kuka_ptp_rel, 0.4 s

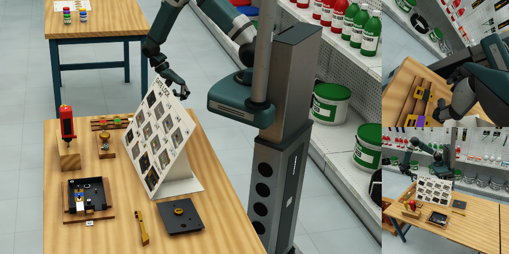R joints -4 45 109 66 154, 396 26 87, -11 25 -96, -91 -41 0, 26, tips 16 19 106, 16 75 108, 6 44 74. Torso joints 695. Base. Camera -788 1656 1080, 49 -73 -48, -82 -57 3

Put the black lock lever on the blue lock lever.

PTP_REL {A1 -0.19, A2 6.70, A3 -2.92, A4 -3.30, A5 0.22}
GRIP(27.1)
SET_thumb({thumb_x 0.0, thumb_y -1.0, thumb_z 0.0})
